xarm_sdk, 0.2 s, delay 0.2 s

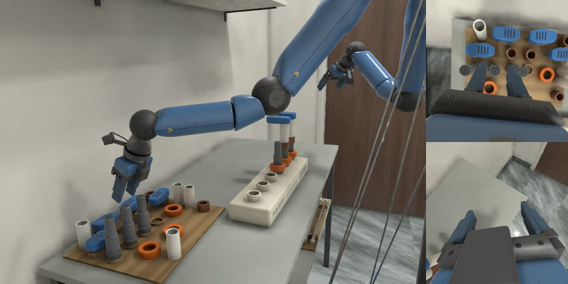R 489 -398 348, 65 -29 -71, -40 -91 0, 94. L 494 685 171, 44 13 -89, 27 -96 0, 41. Base. Camera -314 1080 542, 71 -65 -27, -68 -73 -5
right.set_servo_cartesian([488.8, -398.1, 347.9, 180.0, -44.9, -23.8])
right.set_gripper_position(850)
left.set_servo_cartesian([493.5, 684.9, 171.2, -179.8, -27.1, 15.8])
left.set_gripper_position(375)
base.move(0.0, 0.0, 0.0)

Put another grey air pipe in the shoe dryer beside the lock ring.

right.set_servo_cartesian([489.0, -397.8, 347.9, 179.9, -44.9, -23.8])
left.set_servo_cartesian([493.3, 685.3, 140.9, -180.2, -26.9, 15.9])
base.move(0.0, 0.1, 0.0)
